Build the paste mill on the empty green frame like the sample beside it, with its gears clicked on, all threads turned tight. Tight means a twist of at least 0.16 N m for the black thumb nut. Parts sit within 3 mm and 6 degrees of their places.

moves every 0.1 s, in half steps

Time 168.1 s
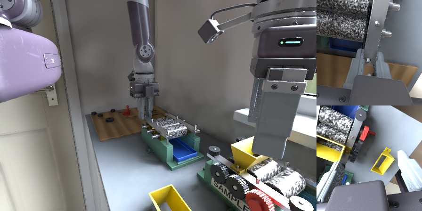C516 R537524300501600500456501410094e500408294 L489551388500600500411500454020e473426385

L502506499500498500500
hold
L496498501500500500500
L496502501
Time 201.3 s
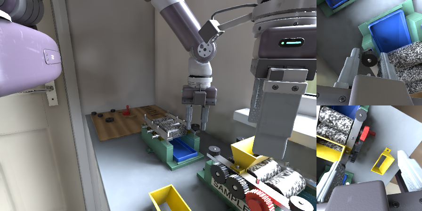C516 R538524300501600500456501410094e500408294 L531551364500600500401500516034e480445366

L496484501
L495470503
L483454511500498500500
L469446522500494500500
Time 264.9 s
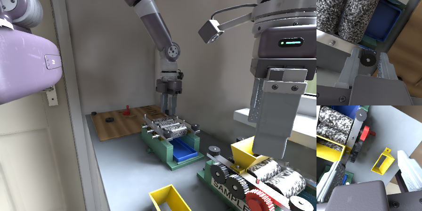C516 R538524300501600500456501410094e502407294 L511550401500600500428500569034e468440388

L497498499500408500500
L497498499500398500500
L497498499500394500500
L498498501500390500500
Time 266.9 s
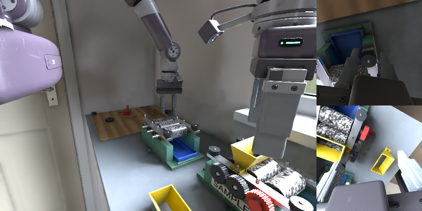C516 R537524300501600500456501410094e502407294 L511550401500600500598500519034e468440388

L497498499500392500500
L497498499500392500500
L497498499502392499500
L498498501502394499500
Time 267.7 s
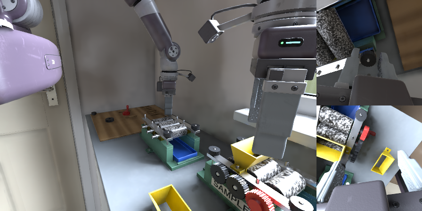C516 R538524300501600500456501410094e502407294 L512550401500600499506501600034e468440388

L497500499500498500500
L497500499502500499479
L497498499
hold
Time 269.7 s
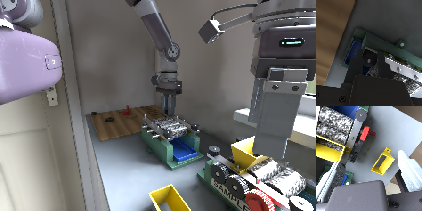C516 R538524300501600500456501410094e502407294 L511551400500600500562500421023e469439388

L497496502500602500500
L497496502500598500500
L497496502500590500500
L497496502500582500500
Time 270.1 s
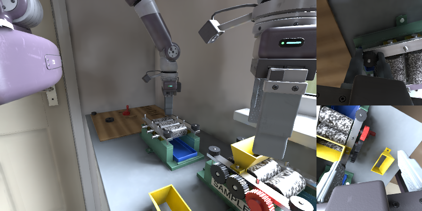C516 R538524300501600500456501410094e502407294 L511551400500600500496500400023e469439388

L497496502500572500500
L497496502500564500500
L497496502500552500500
L497496502500536500500
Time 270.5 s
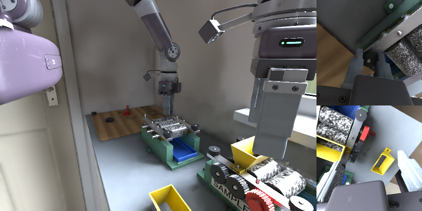C516 R538524300501600500456501410094e502407294 L511551400500600500455500411023e469439388

L497496502500520500500
hold
L497496502500504500500
hold
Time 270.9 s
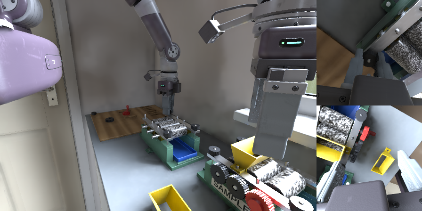C516 R538524300501600500456501410094e502407294 L511551400500600500450500413023e469439388

hold
L497496502500502500511
hold
hold
hold
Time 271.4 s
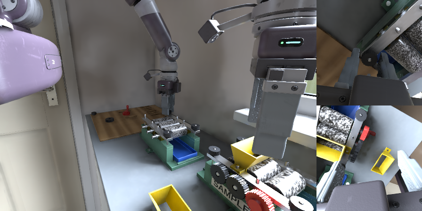C516 R537524300501600500456501410094e502407294 L511550401500600500449500414034e469439388

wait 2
L497496499
L497486499
L496476501
L484476508500496500500
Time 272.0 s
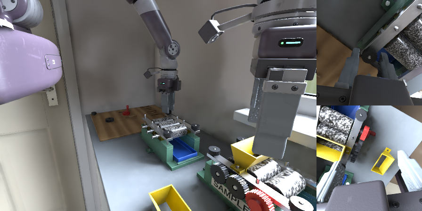C516 R538524300501600500456501410094e502407294 L511549401500600500449500414034e468437388

Re503502501 L466482517500490500500e478484510
L443494530500484500500
L424504540500478500500
L413510545500474500500
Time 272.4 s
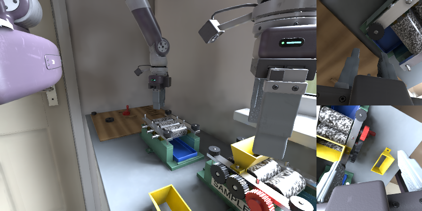C516 R538524300501600500456501410094e502407294 L502546406500600500457500410034e462433392

L411510546501474502505
L409512548501474502500
L409512548500474500500
L408512549500474500500
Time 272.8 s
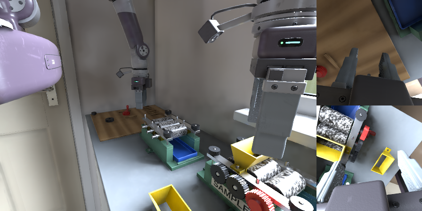C516 R538524300501600500456501410094e502407294 L481549417501600500479500402039e453430401

L408512549501474502500
L409510548501474502500
L409512548501474502500
L409512550501472502500
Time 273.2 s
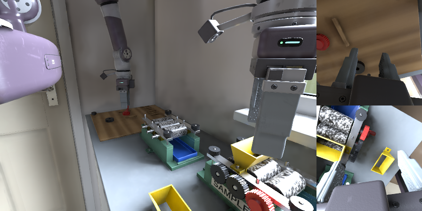C516 R537524301501600500456501410094e502407294 L461552428501600500499500400039e443430410

L410512549501474502500
L410510549501474502500
L409510548501474502500
L409512548501474502500
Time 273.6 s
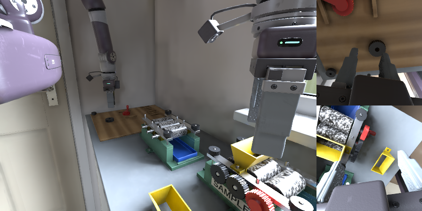C516 R537524301501600500456501410094e502407294 L441555439501600500519500402039e430432420

L409512548501474502500
L410512549501474502500
L414512547501474502500
L425510542501478502500
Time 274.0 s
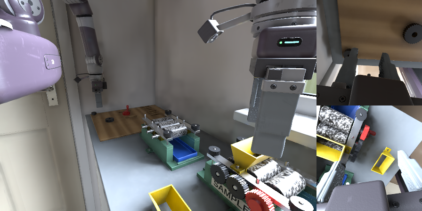C516 R537524301501600500456501410094e502407294 L422558450501600500538499407039e416435427

L441510531501482502500
L464514519501490502500
L486516507501496502500
L496510501
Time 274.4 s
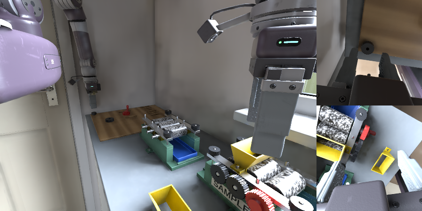C516 R537524301501600500456501410094e502407294 L413561454500600499546499411039e410439430

hold
hold
hold
hold
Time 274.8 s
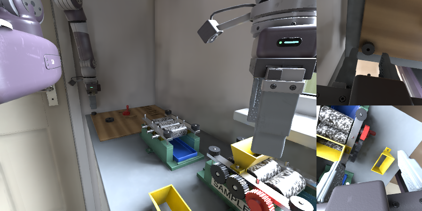C516 R537524301501600500456501410094e502407294 L413562455500600500546500411039e410439430

hold
L501498497
hold
hold
hold
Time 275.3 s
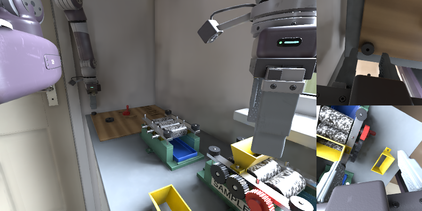C516 R537524301501600500456501410094e502407294 L413562454500600500546500411039e410439430

L499508498
L497518499
L496528501
L496534501500498500500
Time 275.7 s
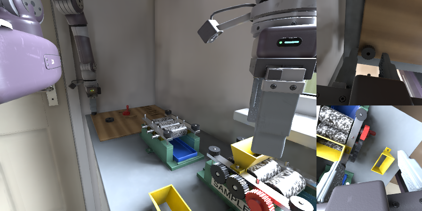C516 R537524301501600500456501410094e502407294 L413567455500600500546500411039e410443432

L497532499
L499522498
L499510498
hold
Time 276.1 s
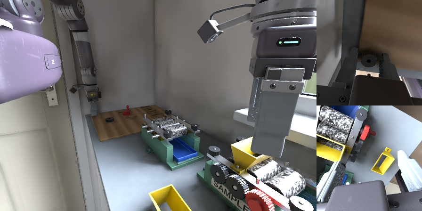C516 R537524301501600500456501410094e502407294 L413571455500600499547500412039e410448433

hold
L499496498502500499475
hold
L499498496500500500500
